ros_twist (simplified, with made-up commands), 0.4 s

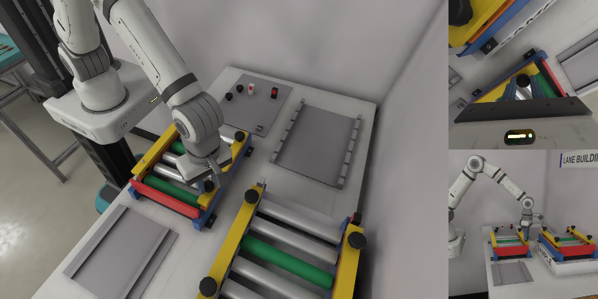R 588 -140 977, -1 0 -100, -45 -89 0, 28. Base. Camera 797 -386 1501, -34 53 -78, 86 51 -3

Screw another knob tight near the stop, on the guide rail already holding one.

twist: {linear: {x: 0.000, y: 0.000, z: -0.001}, angular: {x: 0.00, y: 0.00, z: -1.55}}
gripper: {position: 0.000}
cmd_vel: {linear: {x: 0.000, y: 0.000}, angular: {z: 0.000}}
